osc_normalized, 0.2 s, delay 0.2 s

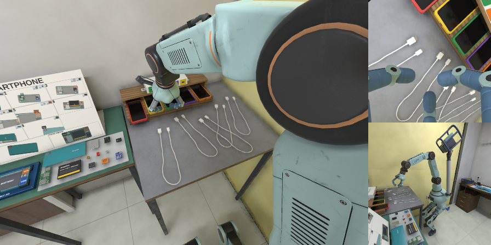R 532 59 187, 37 -6 -93, 33 -93 19, 30, tips 0 -29 134, 17 10 133, -17 10 133. Base. Head -22 47. Camera 56 180 602, 63 -26 -73, -38 -92 0

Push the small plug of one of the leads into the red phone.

[0.003, 0.000, -0.119, 0.000, 0.000, 0.000, 0.71, 0.000, 0.018, 0.001, 0.000, 0.000, 0.000, 0.000, 0.000, 0.000, 0.000, 0.000, 0.000, 0.000, 0.000]
